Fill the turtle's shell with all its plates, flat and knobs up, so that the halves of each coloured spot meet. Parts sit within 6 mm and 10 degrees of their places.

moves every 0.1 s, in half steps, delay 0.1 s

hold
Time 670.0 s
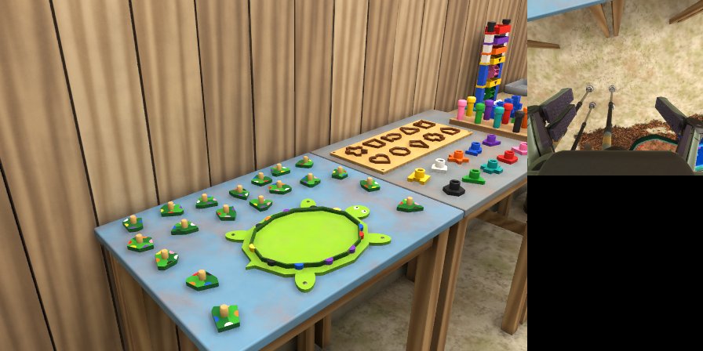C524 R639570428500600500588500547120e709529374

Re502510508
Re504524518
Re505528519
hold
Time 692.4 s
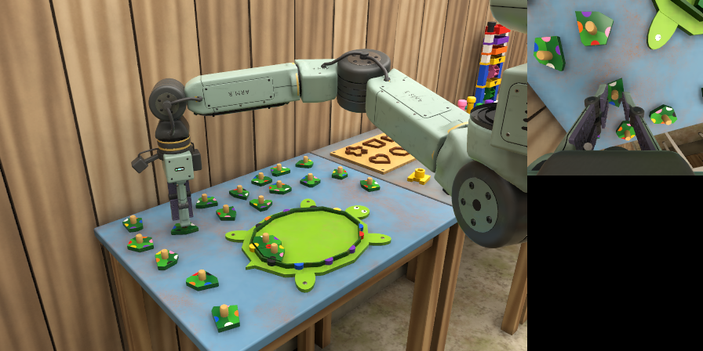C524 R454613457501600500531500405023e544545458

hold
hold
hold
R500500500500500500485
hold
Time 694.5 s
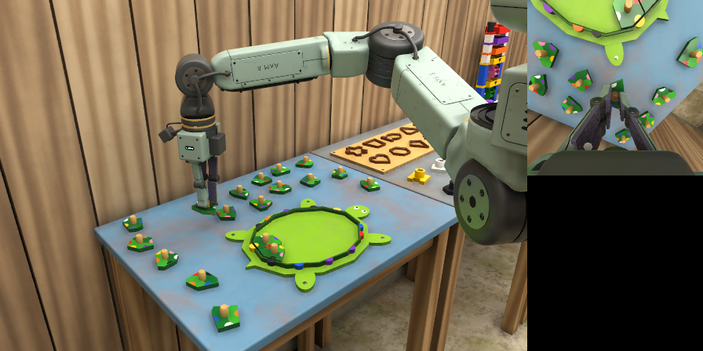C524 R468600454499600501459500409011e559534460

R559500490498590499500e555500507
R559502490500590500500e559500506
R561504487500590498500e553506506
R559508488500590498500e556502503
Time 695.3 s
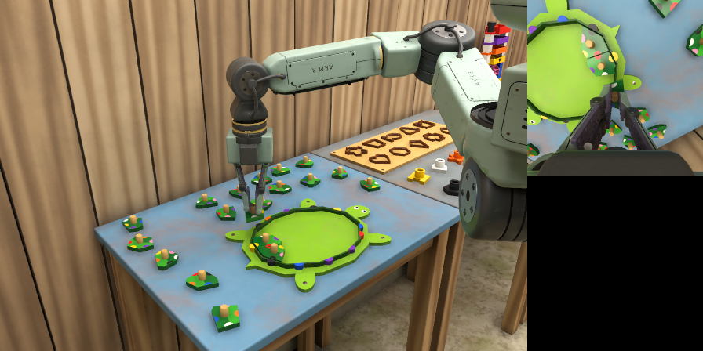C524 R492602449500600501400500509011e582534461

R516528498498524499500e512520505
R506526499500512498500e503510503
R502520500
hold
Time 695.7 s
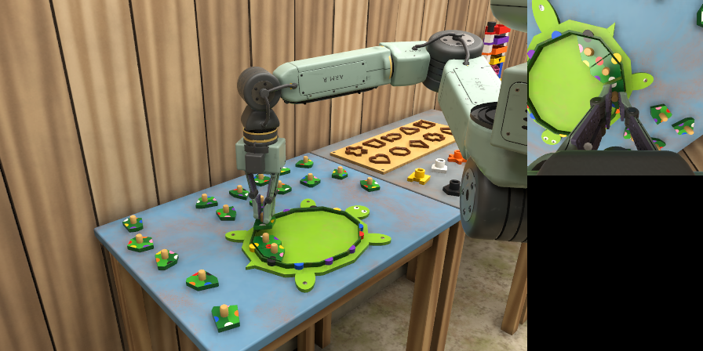C524 R496607448500600500405500530011e585539462

R500504500
hold
hold
R500502500500498502500
R500504502
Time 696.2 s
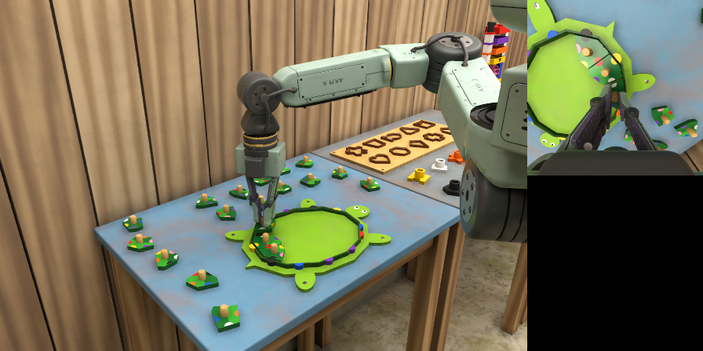C524 R496608448500600500405500530011e585539463

R500508502500498500500
R500514500
R500518498
R500516498
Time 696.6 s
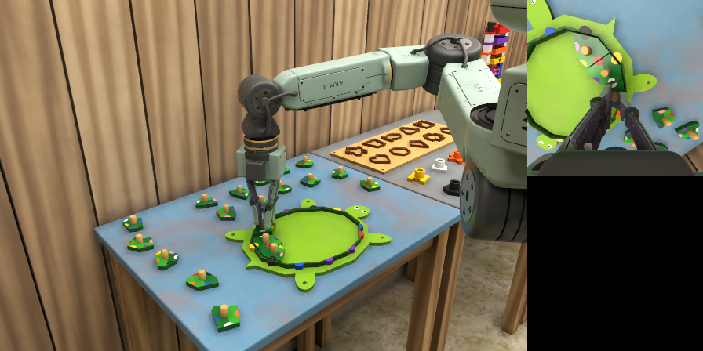C524 R496610448500600500404500529011e585540463

R500510500
hold
hold
R500502502500500500513
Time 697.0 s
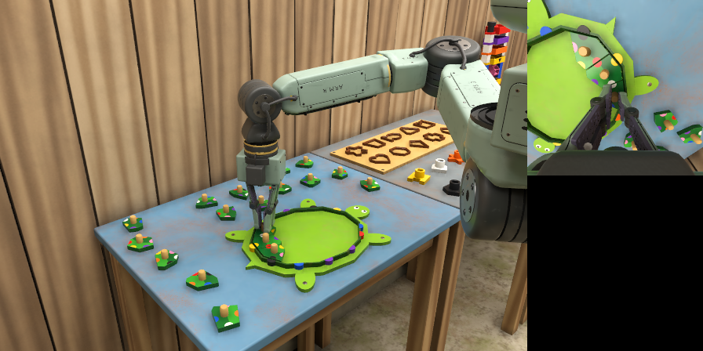C524 R496612448500600500404500529010e585541463

hold
hold
hold
hold
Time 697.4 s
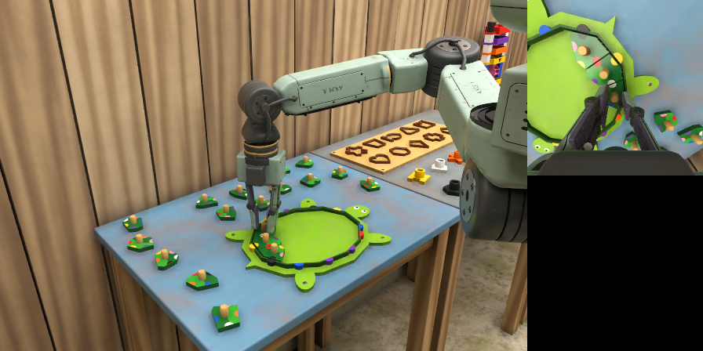C524 R496612448500600500404500529024e585541463

hold
R500490500
R500474500
R502468510500494500500
R504476524500484500500
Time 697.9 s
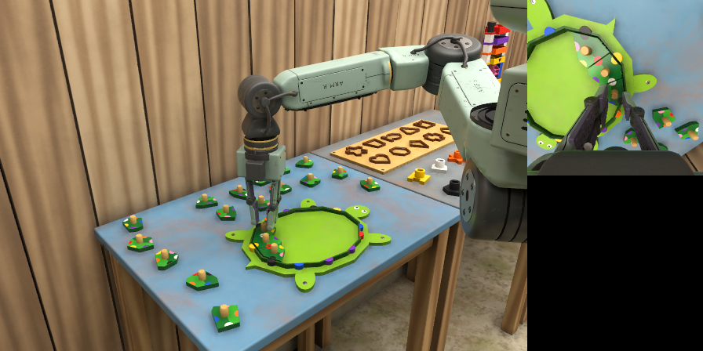C524 R496609449500600500404500528023e585540463

R508486550500470500500
R513490579500454500500
R519492604500438500500
R522494624500426500500
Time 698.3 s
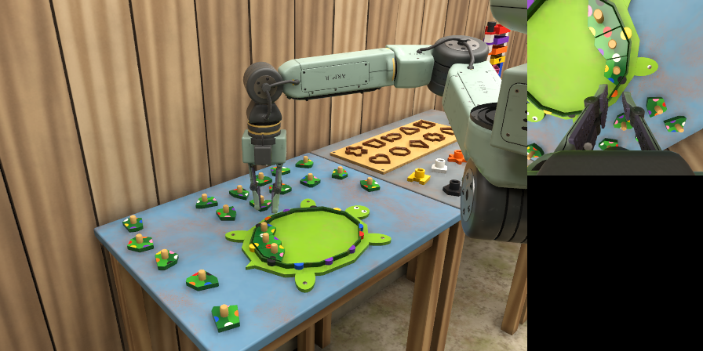C524 R498606461500600500400500503023e588541463

R521500631500420500500
R522504637502416500500
R522506624502422500500
R517506599502438500500
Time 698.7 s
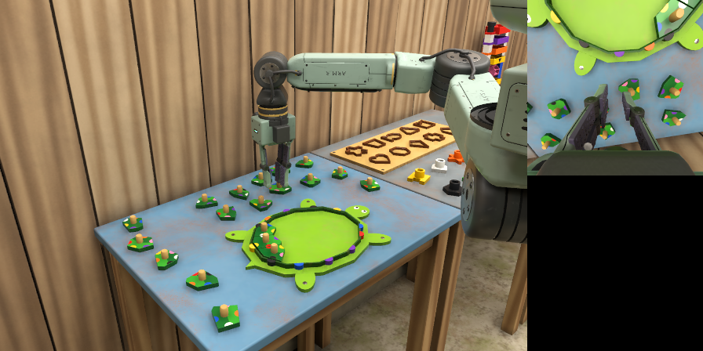C524 R503606488500600499414500449024e590547464

R513508573502454500500
R507510546502472501500
R502510526502484501500
R500512508
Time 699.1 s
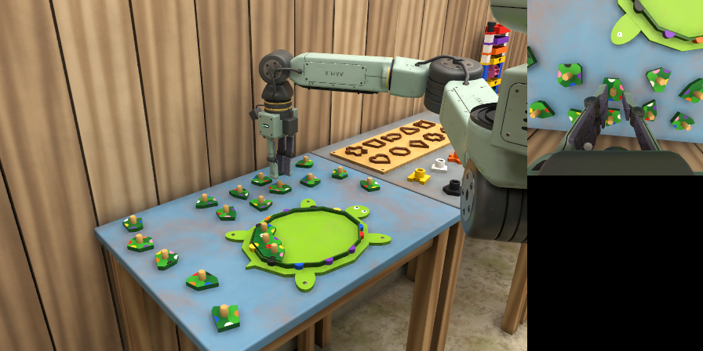C524 R506607501500600500432500427023e588550465

R498510500
hold
hold
hold
R500512500
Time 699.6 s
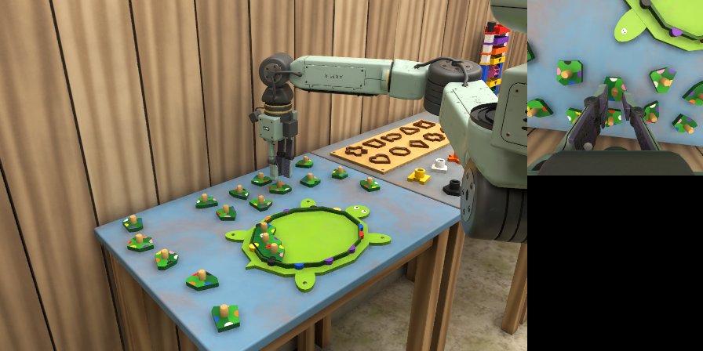C524 R506609502500600500433500426023e588551465

R498524500
R498528500
R498520500
R500510500
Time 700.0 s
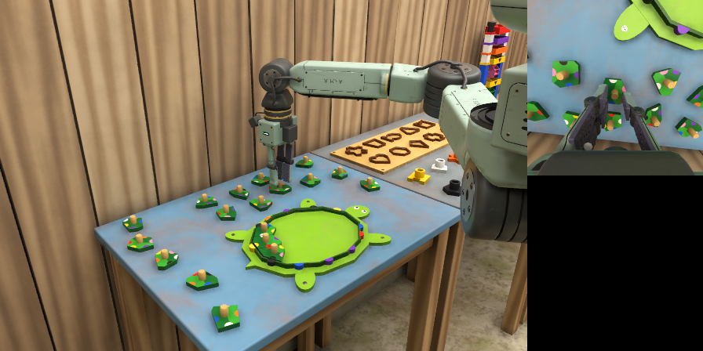C524 R505613502500600500433500426023e588553465

hold
hold
hold
R500500500500500500484
hold
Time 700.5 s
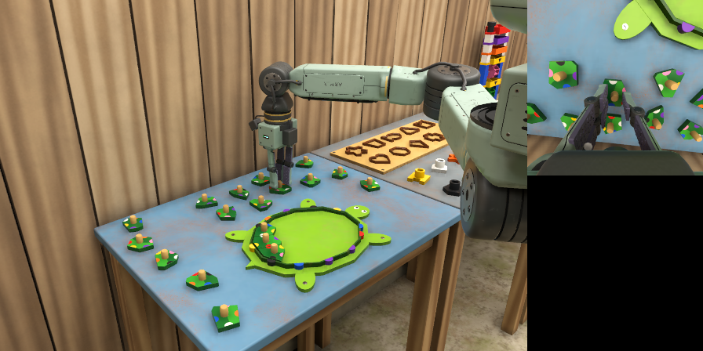C524 R505614502500600500433500426023e588553465

hold
hold
hold
hold
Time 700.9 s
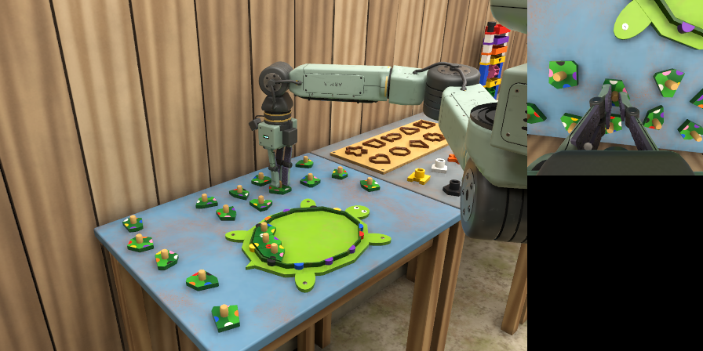C524 R505614502500600500433500426011e588553465

R500500500500500500496
hold
R500492500
R500478500
R501462494500492500500
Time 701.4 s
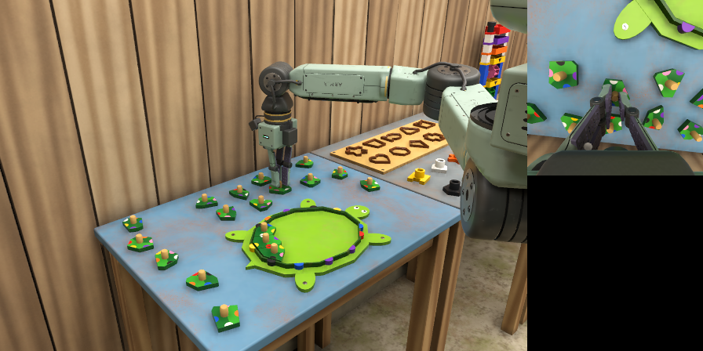C524 R505613502500600500433500426011e588553465

R500452484500482500500
R500452467500464500500
R500462447500446498500
R500476432500428498500
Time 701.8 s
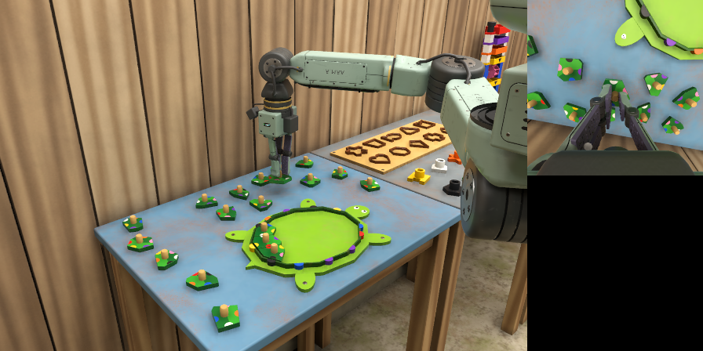C524 R505605499500600500444500417011e589549464

R499486420498414499500
R499494412498406500500e520514499
R499498410498406500500
R499502412498406500500
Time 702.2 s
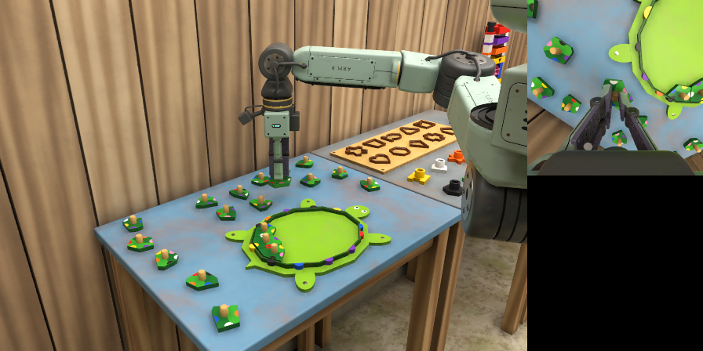C524 R505601483500600501499501400011e593548464

R499506412498406499500
R499508420500414498500
R499508434500430500500
R499514453498450500500
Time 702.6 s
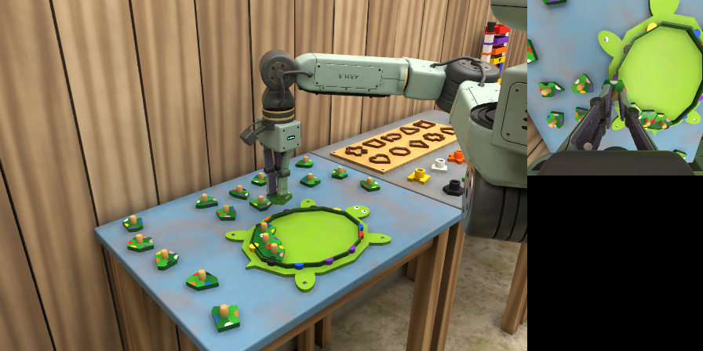C524 R505602465500600501561501420011e595551464

R499524469498466500500
R498530484498480499500
R499524494
R500516498500500500500
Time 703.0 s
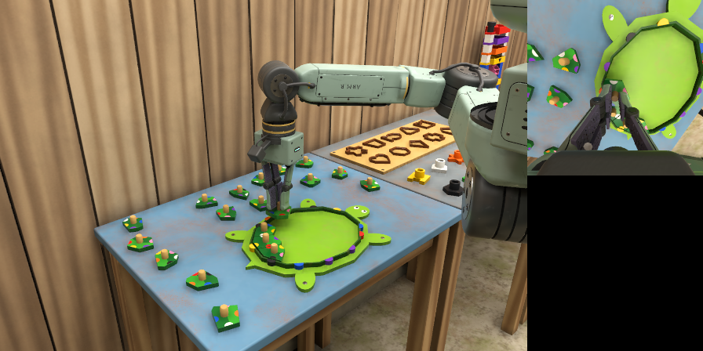C524 R505606457500600500580500440011e594554464

hold
hold
hold
R500500500500498500500
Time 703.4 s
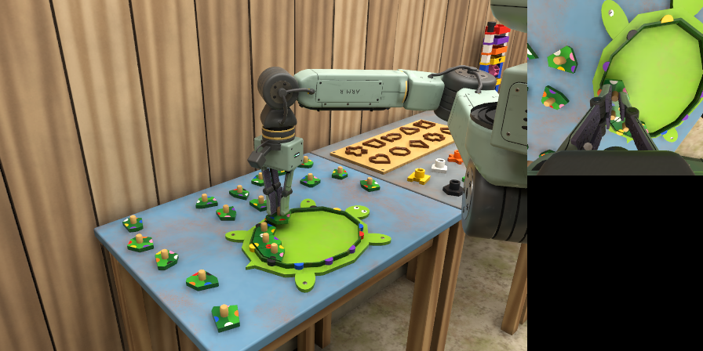C524 R505608457500600500580500440011e594555464

R500504498
R500510498
R500514500
R500516500
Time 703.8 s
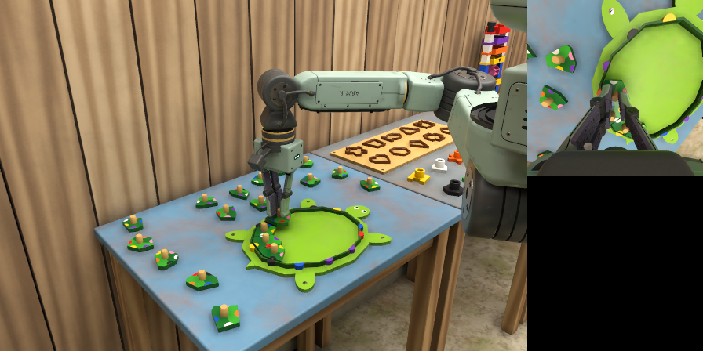C524 R505609457500600500581500441011e594555464

R500516500
R500512500
hold
hold
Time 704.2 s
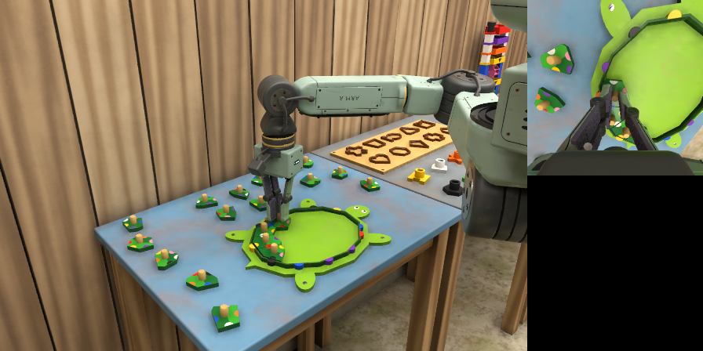C524 R505612457500600500581500441011e594557465

R500502500500500500512
hold
hold
hold
hold
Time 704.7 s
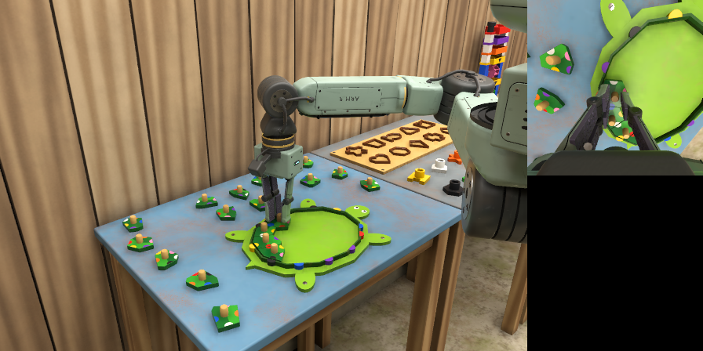C524 R505612457500600500581500441022e594557465

hold
R500490500
R500474500
R498468507500496500500
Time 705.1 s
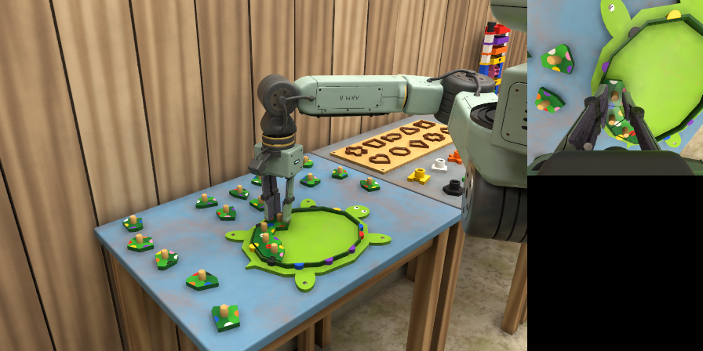C524 R505611457500600500581500441023e594557464

R490476519500492500500
R478486538500484500500
R465492558500474500500
R455494577500466500500
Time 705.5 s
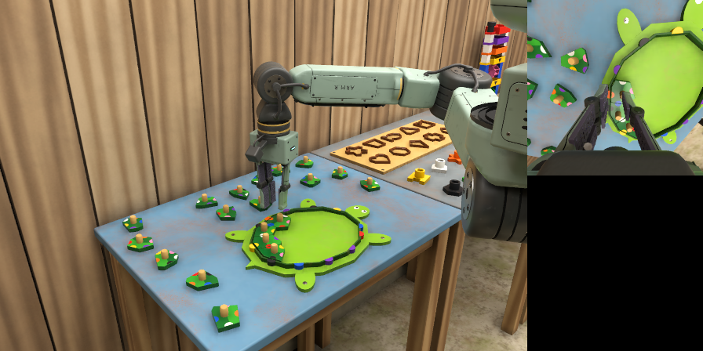C524 R502606462500600500585500448023e592554465

R446496591500462500500
R441500598500458500500
R440504601502456501500
R448506591502460501500
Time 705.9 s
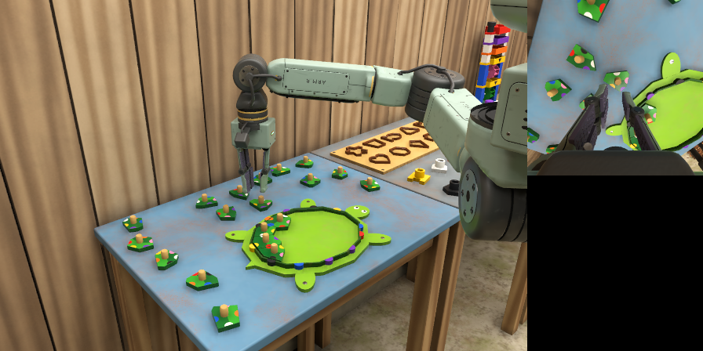C524 R490606481501600499596499474023e580555466

R456506574502468501500
R466508555502476501500
R479510534502484501500
R490510519
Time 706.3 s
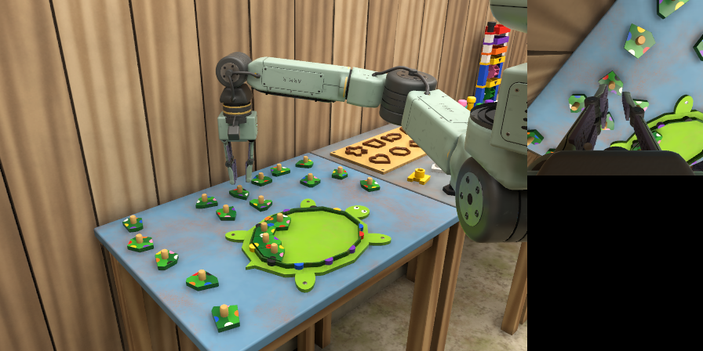C524 R482607495500600499600500494023e568556466

R496510509502496500500
R499510502
hold
hold
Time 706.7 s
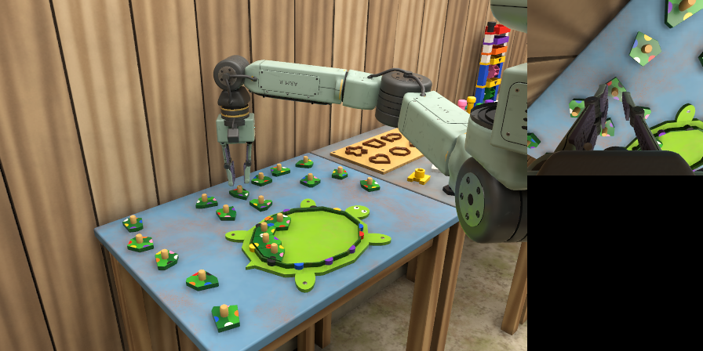C524 R481609497501600500600499497023e565556466

hold
hold
R500512500
R500524500
R500528502
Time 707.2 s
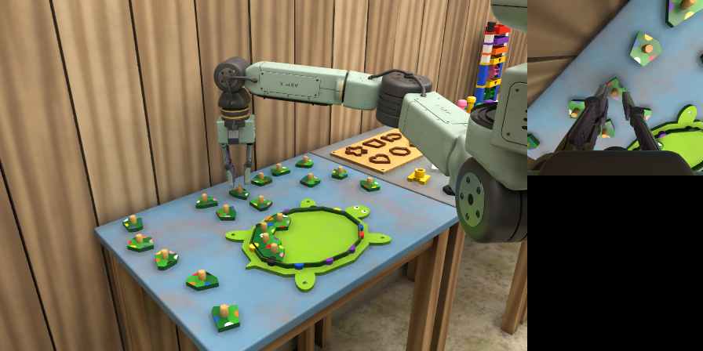C524 R482610497500600500600500497023e566557466

R500520502
R500510500
hold
hold
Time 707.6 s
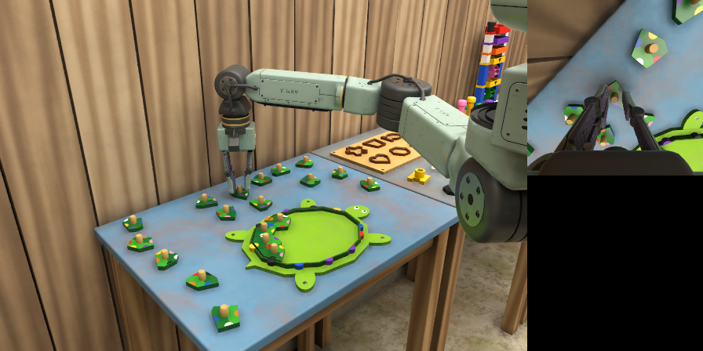C524 R482614497500600500600500497023e566559466

R500500500
R500500500500500500485
hold
hold
hold
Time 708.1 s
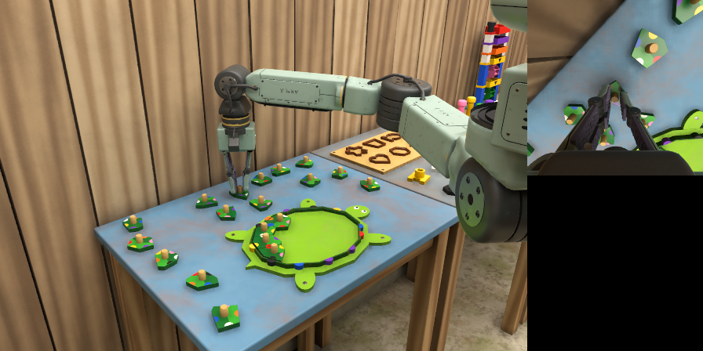C524 R482614497500600500600500497012e566559466

hold
hold
R500498500500500500496
R500486500500500500504
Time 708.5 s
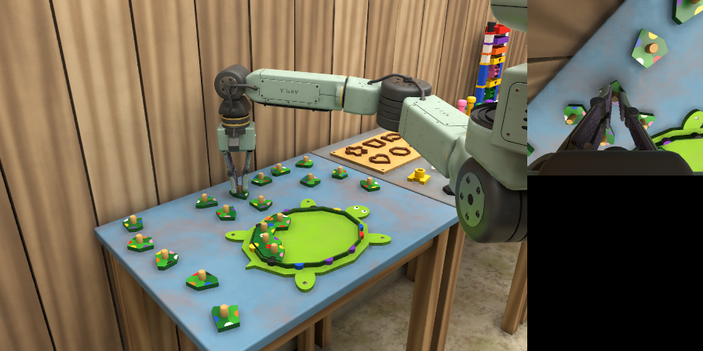C524 R482614497500600500600500497011e566559466

R500470500500502500500
R505458495500512500500
R513452487500524500500
R523454478500540500500
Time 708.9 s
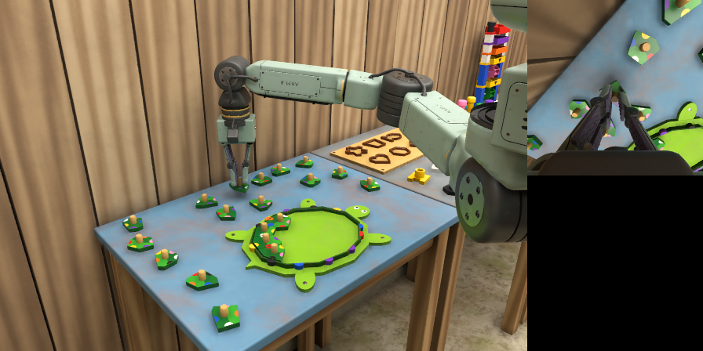C524 R482608496500600500600500492010e566556466

R532466472500556500500e539488501
R539480464498572500500e548498503
R543488457498582500500e556498501
R547492454498586500500e557492499
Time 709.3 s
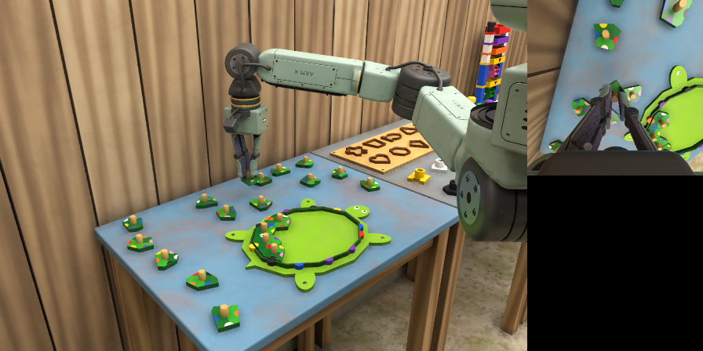C524 R489601490500600500587500451010e574553466

R547496454498586499500
R545498456498586499500
R545500456500584500500
R547502456500588500500
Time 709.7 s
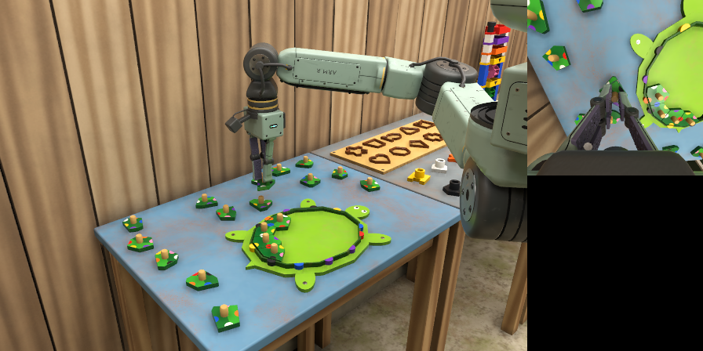C524 R498600480500600500544500410010e585551465

R547504454498588500500
R545508454498586499500
R544510459498584499500
R537508464498572500500
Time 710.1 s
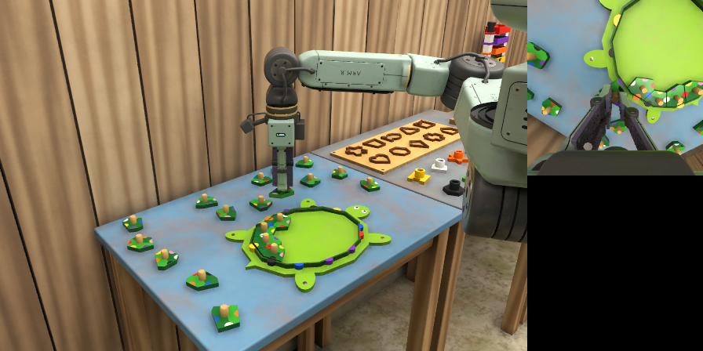C524 R508602471500600501484501401010e596549463

R530510472500558500500
R520518481500538500500
R511526487500522500500
R507526494498510499500
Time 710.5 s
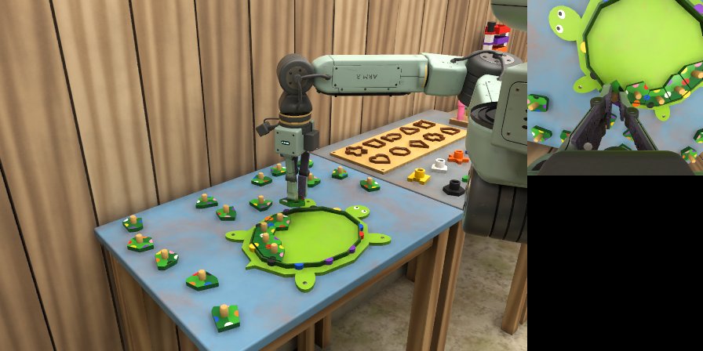C524 R513605465500600500449500414010e603547461

R502520500
R498510500500500500500
R500504500
hold
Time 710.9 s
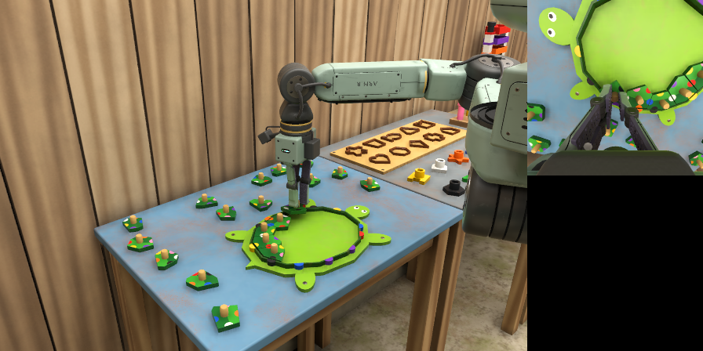C524 R514608465500600500447500415010e604549461

hold
R500502500500496500500
R500504500500494500500
R500510500500494500500
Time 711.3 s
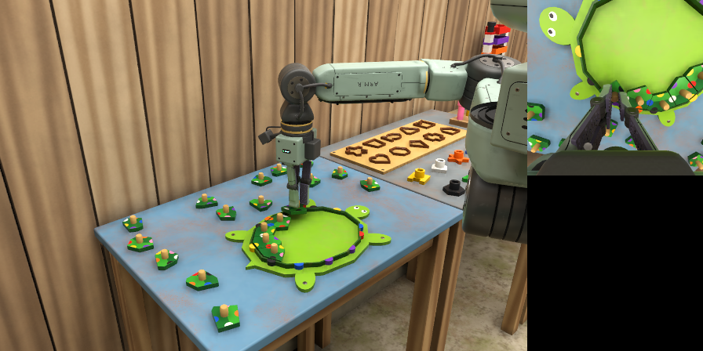C524 R514608465500600500449500414010e604549461

R500514500
R500518500
R500516500
R500510500
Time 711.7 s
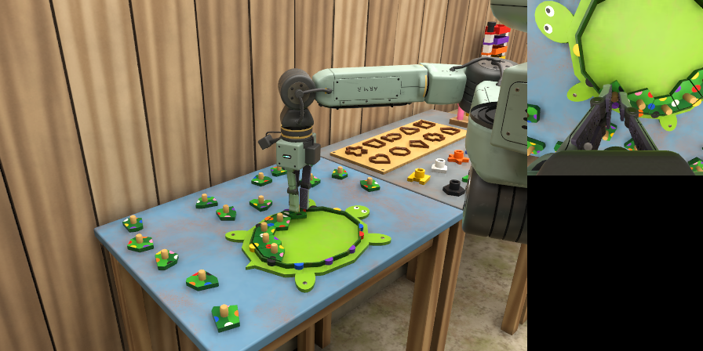C524 R514611465500600500450500413010e604550461

hold
hold
R500502500500500500513
hold
hold
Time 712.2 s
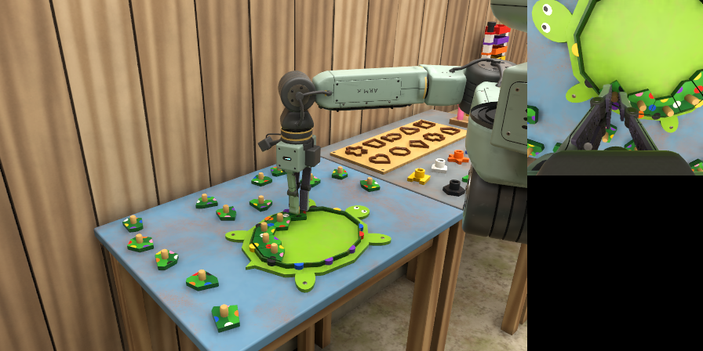C524 R514612465500600500450500413011e604551461

hold
hold
hold
R500490500
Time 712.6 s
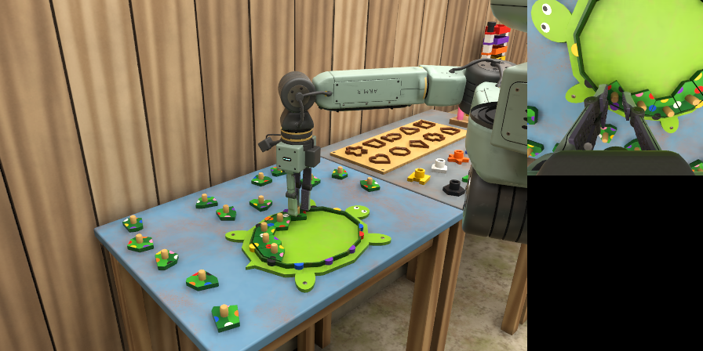C524 R514612465500600500450500413024e604551461

R500476500
R494468493
R483474479
R465484459
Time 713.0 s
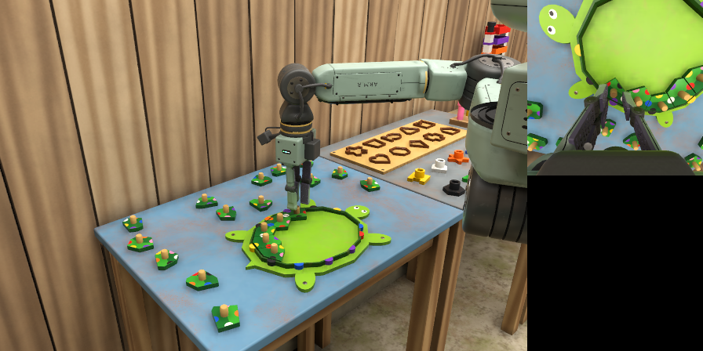C524 R513608464500600500450500413024e604549461

R448490438500502500500e446494513
R431492418
R419492404
R413494395500502500500
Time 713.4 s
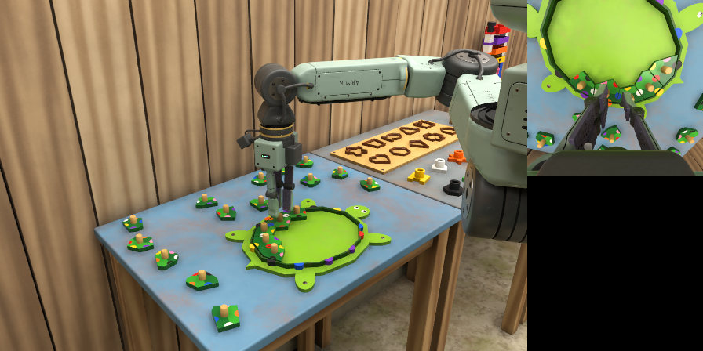C524 R501605450500600500450500414023e593547463

R411498394
R411502396498502500500
R411506394
R422508406
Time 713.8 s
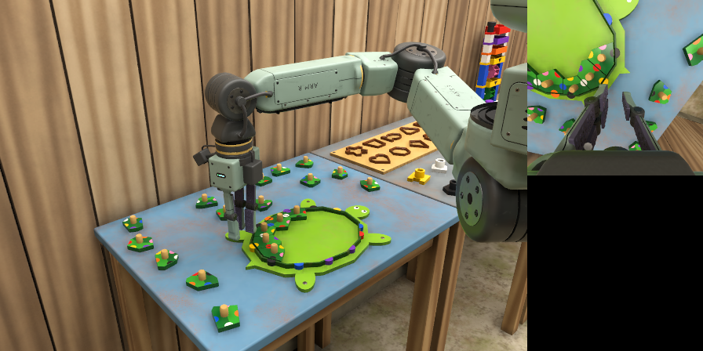C524 R483605429501600500448500414023e569543464

R436508423500502502500
R453508443e434506483
R469508464
R483510481
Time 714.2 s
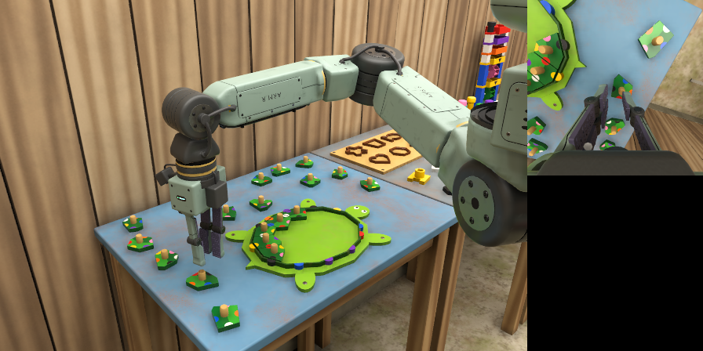C524 R471607413500600500448501415023e549542460

R494510493
R500510500
hold
hold
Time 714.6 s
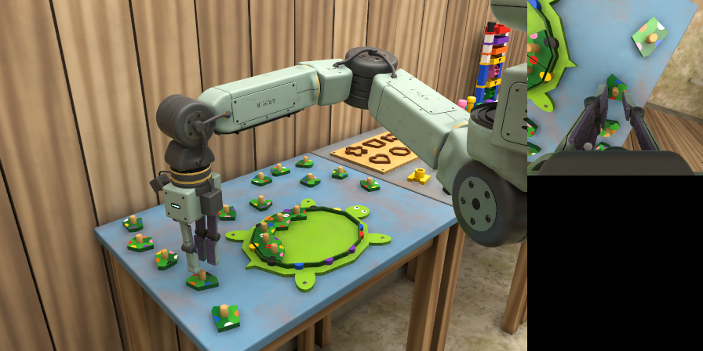C524 R469609412500600500448500415023e546544459

hold
R500512500
R500524500
R500528500
R498520500
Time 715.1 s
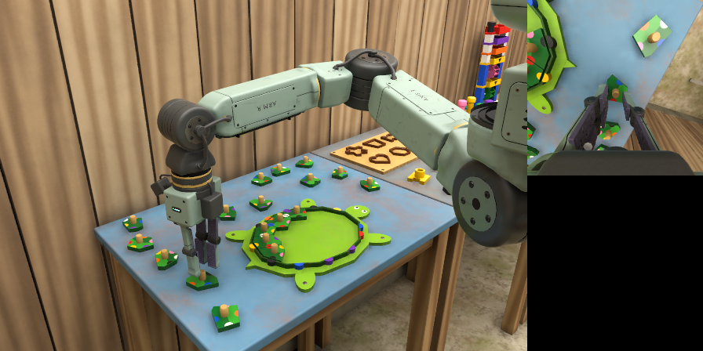C524 R469611412500600500448500415024e546545459

R500510498
R500504500
hold
hold
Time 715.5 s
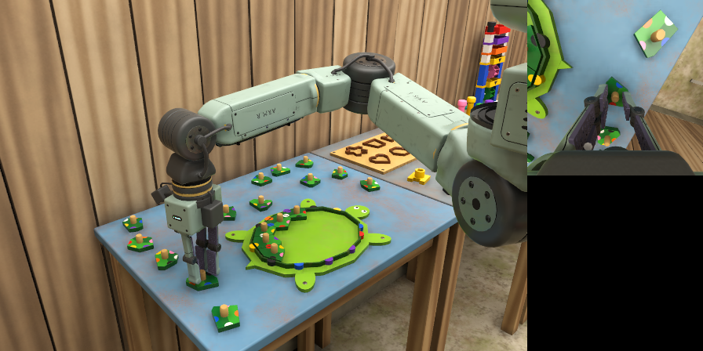C524 R469614412500600500448500415023e546546460

R500500500500500500484
hold
hold
hold
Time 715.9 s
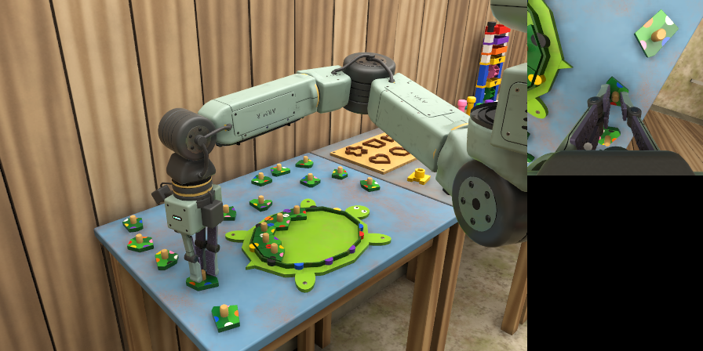C524 R469614412500600500448500415013e546546460

hold
hold
R500496500500500500496
R500484500
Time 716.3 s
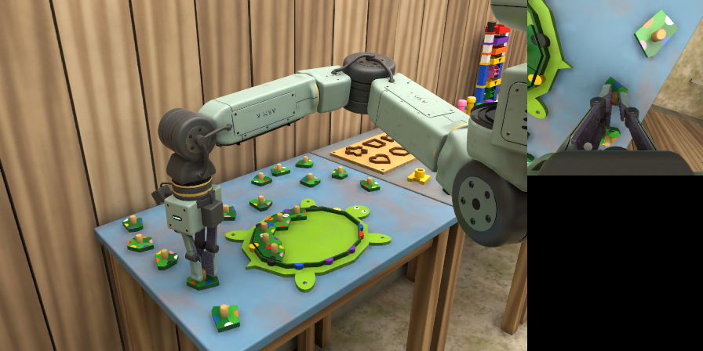C524 R469614412500600500448500415011e546546460

R502470501
R511458512500496500500
R524452525500490500500
R543458543500482498500
